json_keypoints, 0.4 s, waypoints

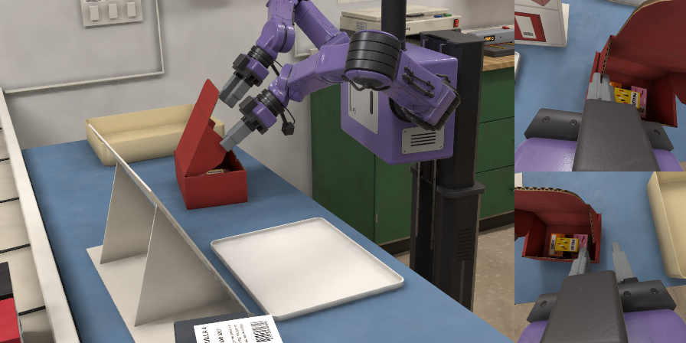R 454 -124 1080, 71 7 -70, 19 -98 9, 38. L 500 90 1027, 80 2 -60, 5 -100 3, 2. Base. Camera 749 1532 1481, -20 -92 -34, -97 23 -5
{"right": {"points": [369.4, -133.3, 1164.4, 448.7, -96.0, 1077.3, 459.8, -152.8, 1082.5]}, "left": {"points": [404.0, 87.3, 1099.4, 500.4, 78.6, 1027.5, 499.3, 100.6, 1026.8]}, "base": [0.0, 0.0, 0.000]}

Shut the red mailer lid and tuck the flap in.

{"right": {"points": [412.4, -168.4, 1221.0, 448.1, -118.3, 1111.2, 493.7, -177.7, 1125.3]}, "left": {"points": [404.7, 87.2, 1098.9, 501.0, 79.4, 1027.0, 500.0, 99.4, 1026.3]}}
